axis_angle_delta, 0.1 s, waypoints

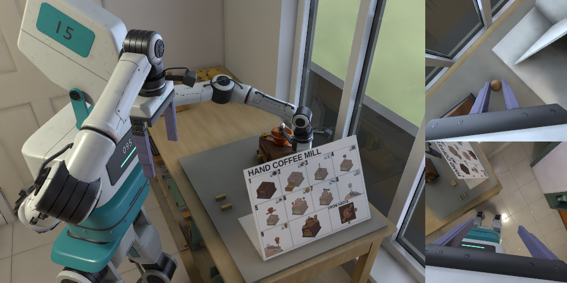R 294 -83 484, 0 0 -100, 0 -100 0, 128. L 633 426 47, 18 0 -98, 4 -100 1, 31. Base. Camera 615 -675 1001, -25 76 -60, 96 28 -4

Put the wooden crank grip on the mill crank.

right position: 0.0 -0.1 -0.1
left position: 0.0 0.0 4.0; rotation: 0.59 0.79 -0.15 0.6; gripper: 2.4
base: 0.0 0.0 0.0
